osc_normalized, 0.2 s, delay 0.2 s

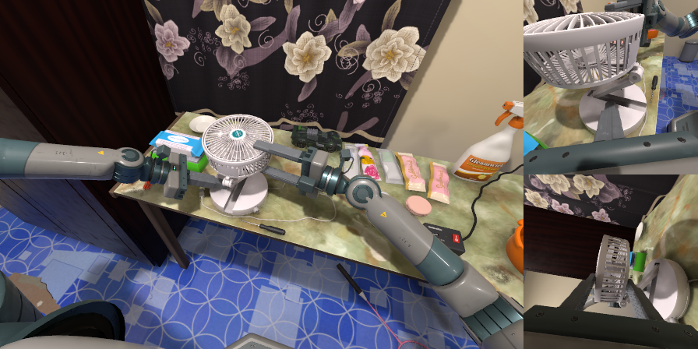R 557 162 171, 17 98 -4, 3 -4 -100, 73. L 534 270 48, 43 -74 -51, -87 -50 0, 0. Base. Head 17 48. Camera 127 24 610, 64 20 -75, 30 -95 0

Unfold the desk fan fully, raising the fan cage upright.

[-0.016, 0.003, 0.096, -0.002, -0.267, 0.003, -0.01, 0.000, 0.000, 0.000, 0.000, 0.000, 0.000, 0.99, 0.000, 0.000, 0.000, 0.000, 0.000]
